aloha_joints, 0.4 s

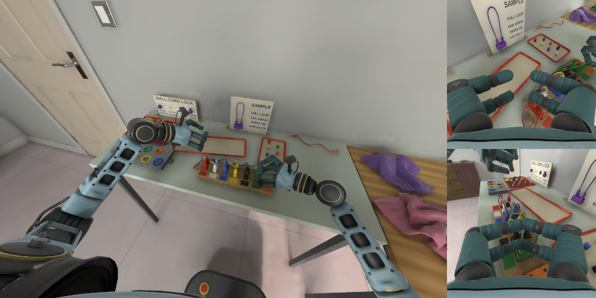R joints 10 31 -23 115 82 -46 44, 477 -22 88, 38 89 -24, 92 -39 0, 0, tips 19 -3 109, 19 6 111, -19 5 110, -19 -6 110. L joints 16 44 -7 117 71 -59 72, 546 185 143, 63 -62 -47, -70 -72 0, 21, tips 19 19 109, 19 -19 109, -19 -19 109, -19 19 109. Torso joints 589. Base. Camera 130 19 513, 69 16 -71, 22 -97 0
[0.276, 0.776, -0.123, 2.047, 1.238, -1.033, 1.262, 0.19, 0.019, 0.019, 0.109, 0.019, -0.019, 0.109, -0.019, -0.019, 0.109, -0.019, 0.019, 0.109, 0.173, 0.548, -0.405, 2.008, 1.436, -0.802, 0.765, 0.00, 0.019, -0.003, 0.109, 0.019, 0.006, 0.111, -0.019, 0.005, 0.110, -0.019, -0.006, 0.110, 0.589, 0.000, 0.000, 0.000]

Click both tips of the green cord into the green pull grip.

[0.277, 0.776, -0.124, 2.045, 1.238, -1.033, 1.261, 0.19, 0.019, 0.018, 0.109, 0.019, -0.018, 0.109, -0.019, -0.019, 0.109, -0.019, 0.019, 0.109, 0.171, 0.537, -0.415, 1.989, 1.436, -0.795, 0.744, 0.00, 0.019, 0.011, 0.096, 0.019, -0.016, 0.088, -0.019, -0.015, 0.089, -0.019, 0.015, 0.089, 0.589, 0.000, 0.000, 0.000]
